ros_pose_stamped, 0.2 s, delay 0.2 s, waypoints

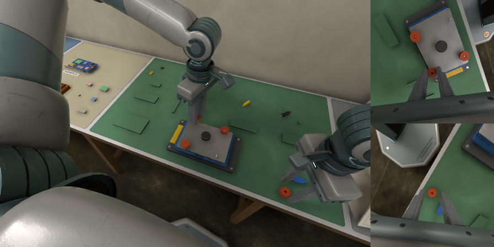R 382 -137 44, 0 0 -100, 87 49 0, 43. L 460 183 73, 0 0 -100, -99 17 0, 24. Base. Camera 121 36 513, 54 30 -79, 48 -88 0
right_pose: {position: {x: 0.3819, y: -0.1365, z: 0.0443}, orientation: {x: -0.504, y: -0.864, z: 0.001, w: 0.001}}
right_gripper: {position: 0.0428}
left_pose: {position: {x: 0.4602, y: 0.1826, z: 0.0734}, orientation: {x: -0.645, y: 0.764, z: -0.002, w: 0.001}}
left_gripper: {position: 0.0239}
base: {forward: 0.0000, left: 0.0000, turn_left: 0.000}

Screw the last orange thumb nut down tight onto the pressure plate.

right_pose: {position: {x: 0.3817, y: -0.1370, z: 0.0234}, orientation: {x: -0.504, y: -0.864, z: 0.001, w: 0.001}}
left_pose: {position: {x: 0.4604, y: 0.1826, z: 0.0625}, orientation: {x: -0.642, y: 0.766, z: -0.003, w: 0.002}}
left_gripper: {position: 0.0188}
base: {forward: 0.0000, left: -0.0002, turn_left: 0.000}
